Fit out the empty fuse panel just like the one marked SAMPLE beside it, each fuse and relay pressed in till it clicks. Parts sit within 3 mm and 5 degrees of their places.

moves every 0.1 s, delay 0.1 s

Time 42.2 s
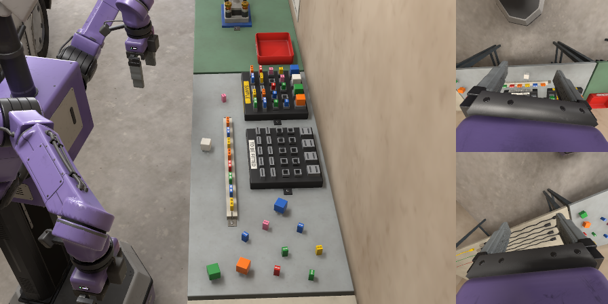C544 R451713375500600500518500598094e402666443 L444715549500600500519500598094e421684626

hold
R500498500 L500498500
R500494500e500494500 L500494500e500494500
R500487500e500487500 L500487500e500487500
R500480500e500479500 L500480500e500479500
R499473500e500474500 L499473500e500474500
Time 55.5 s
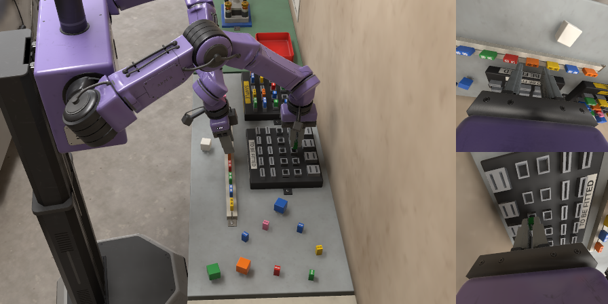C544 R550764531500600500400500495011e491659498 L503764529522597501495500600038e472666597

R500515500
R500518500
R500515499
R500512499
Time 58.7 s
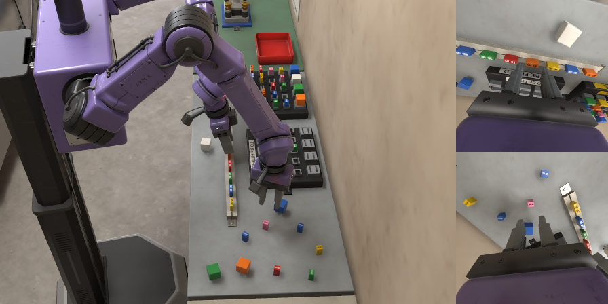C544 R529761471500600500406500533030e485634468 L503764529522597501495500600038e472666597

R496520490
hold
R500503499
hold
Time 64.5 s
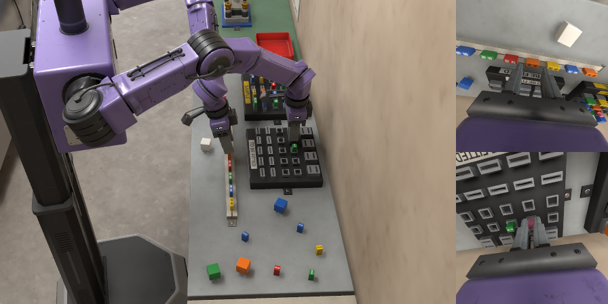C544 R549767542501600500495500600013e492667501 L502764529523597501495500600038e472665597

R499506500
R499499500
R499498500
R499497500
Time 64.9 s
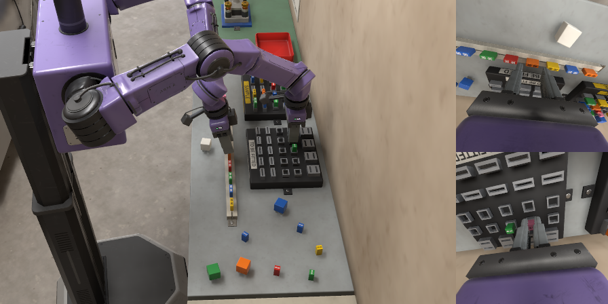C544 R549768542501600500495500600013e492666501 L503765529522597501495500600038e472666597

hold
hold
hold
R499499500500500500510 L500510500
R499500500500500500508 L501519500
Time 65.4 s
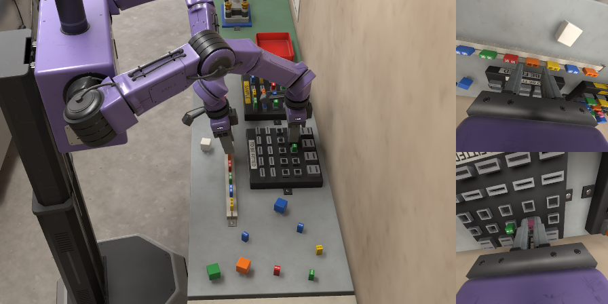C544 R549768542500600500495500600013e492666500 L503765529522597501495500600038e472666597

L500524500
R500500500 L501521500
R500491500 L501514500
R500478498500499501500 L501508500500500500462
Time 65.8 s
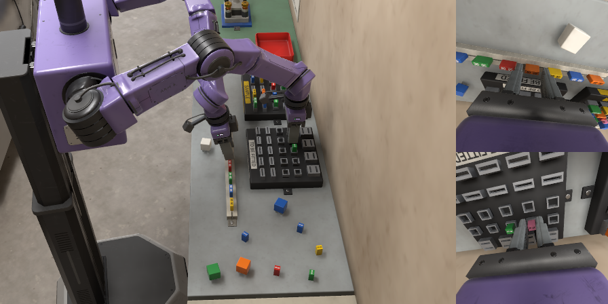C544 R549767542500600500495500600021e492666501 L503772529522597501495500600038e474670596

R500462489500494500500
R500453477500487500500
R501454461500482500500
R502463446500479501507
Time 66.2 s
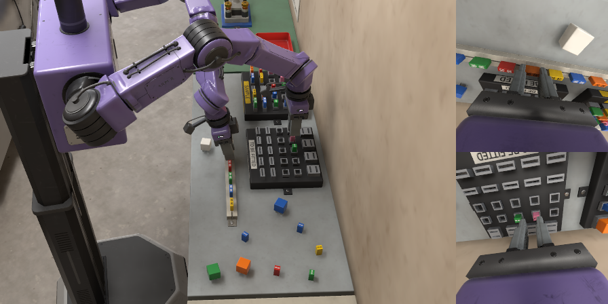C544 R549756538501600500487500599021e491658498 L503772530522597501495500600028e474671595

R503475435500477501500
R503484429500477501500 L500500500
R502492427500476501500 L500493500
R502498426500477501500 L500484500
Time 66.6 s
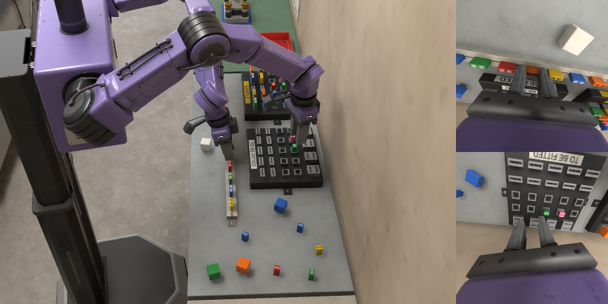C544 R551747515500600500460500592028e491644480 L503772530522597501495500600028e474670595

R502503426500477500500e502492445 L505470498
R502506426499477500500e502497445 L512460496
R502508427499477500500 L525458491
R502511427499477500500 L538464487
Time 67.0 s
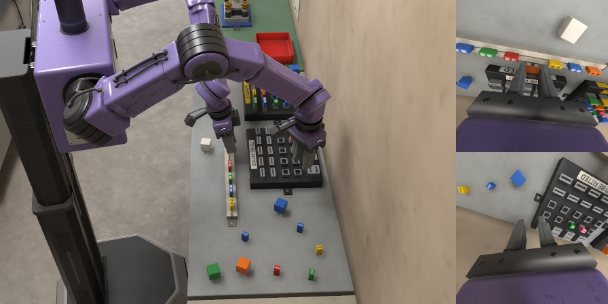C544 R551748491500600500437500578028e492642462 L506761528523597501495500600028e472665597

R503513427500477500500 L548476483
R503515428500477500500 L555487481
R503517428500477500500 L555500481
R503519429499477500500 L551508483
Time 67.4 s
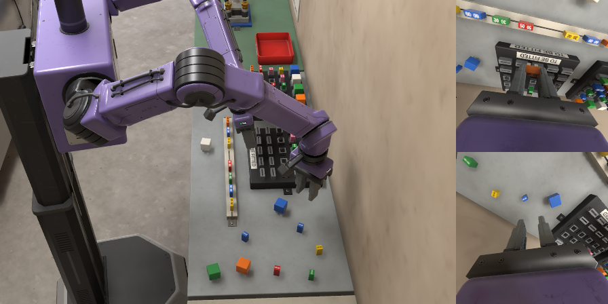C544 R553753468500600501420500559028e491645445 L523756523522598501495500600028e474667589

R503520429499477500500 L539514487
R502522430499477500500 L526517492
R502524432500478500500 L513514496
R502525436500479500500
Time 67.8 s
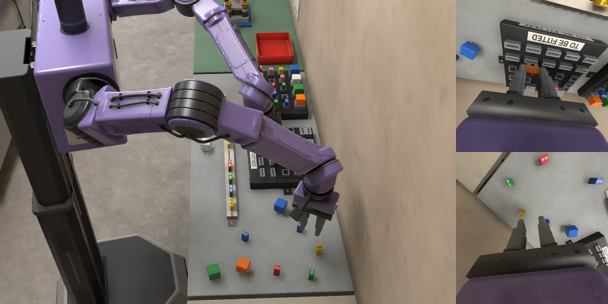C544 R554759448500600500408500540028e489651435 L533760519522598501495500600028e475673582

R502525448499483500500
R501522462499487500500
R500515478499492500500
R500508490
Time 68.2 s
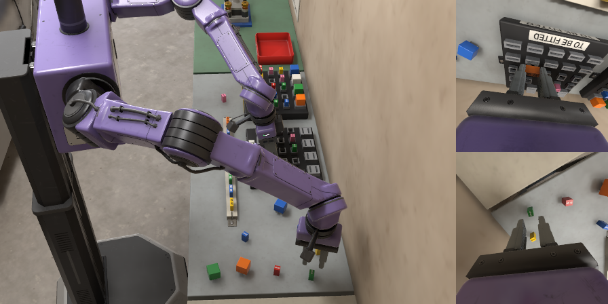C544 R554767430499600500402499521028e488661425 L534761519522597501495500600028e475675581

hold
hold
hold
L500502499
L501505499
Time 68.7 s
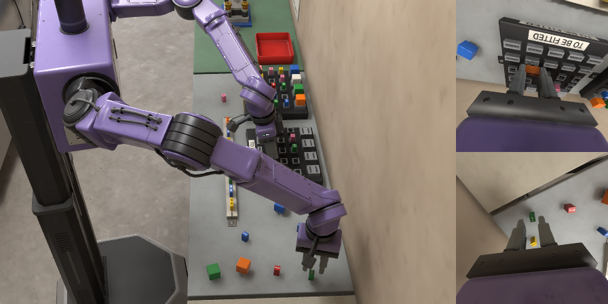C544 R554768430500600500402500520028e488661425 L533761519522597501495500600028e475675581

L501509499
L500513500
L499515500
L499516500
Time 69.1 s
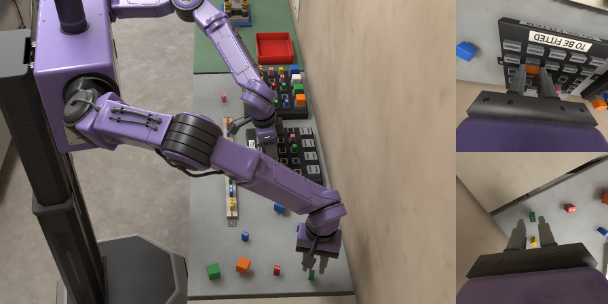C544 R554768430500600500402500520028e488661425 L534763519522597501495500600028e475677580

L499520500
L499522500
hold
L499519500
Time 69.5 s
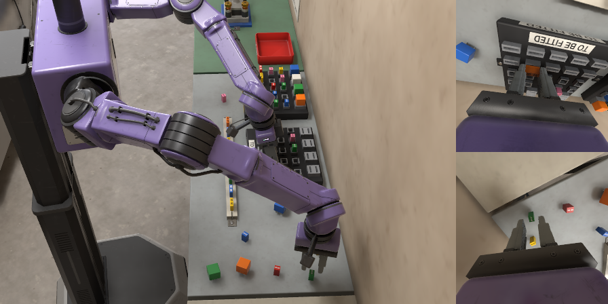C544 R553767430500600500402500520028e488661425 L534765519524597501495500600028e475678579

L499509500
L499500500
L499499500
hold
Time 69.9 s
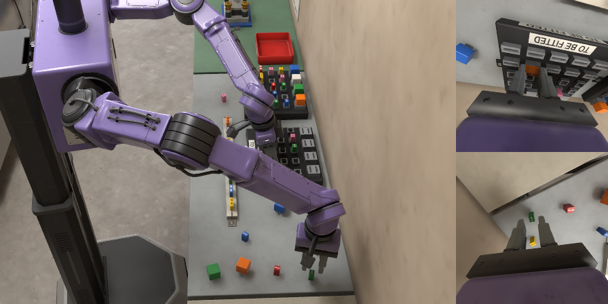C544 R554768430500600500402500520028e488662425 L534766519523597501495500600028e475678580

L499498500
hold
hold
hold
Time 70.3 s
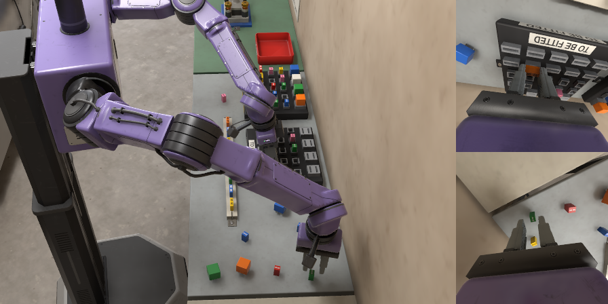C544 R554768430500600500402500520028e488661425 L534766519522597501495500600028e475678580

R499509500500497500500e501509497 L499499500500500500510
R498518500500495500500e503512499 L499500500500500500507
R498522499500495500500e504514500
R499520500500496500500e504512501 L500500501
R500514500 L500492501
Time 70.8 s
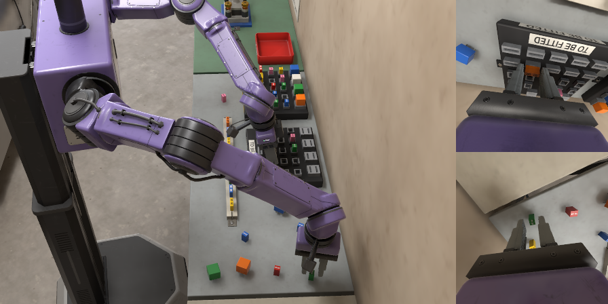C544 R554772430500600500401500516028e489664425 L534765519522597501495500600035e475678580

R500508500500499500472 L499482501
L496467503500500502500
L491457506500500503500
L479456515500500505500
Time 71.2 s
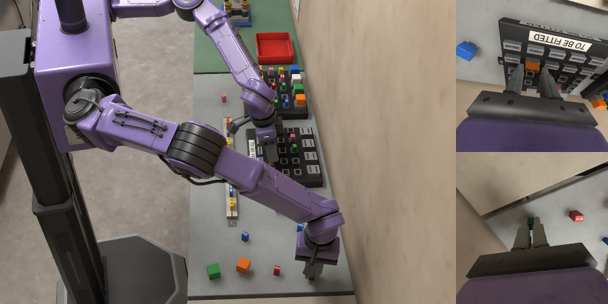C544 R554775430500600500401500514011e490667425 L533759519522598501495500600035e475673582

R500501500 L467464523500500507504
L457481532500500508500
R500499501 L451497536500500509500
R500492502500499500500 L449513537500500510500
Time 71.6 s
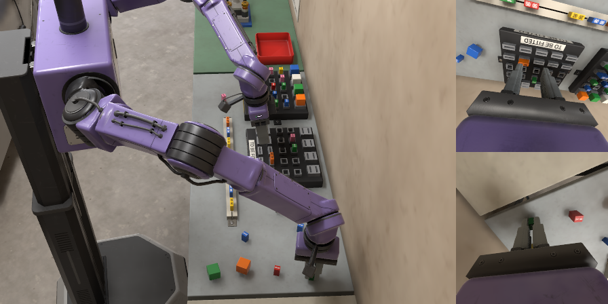C544 R554775430500600500401500514011e490667425 L523748527515599501495500600039e472664594

R499482507 L451525535500500510500
R497471520500498500500 L455534531499500509500
R495465536500497500500 L461539527499500508500
R493466551500496500500 L471537520500500507500
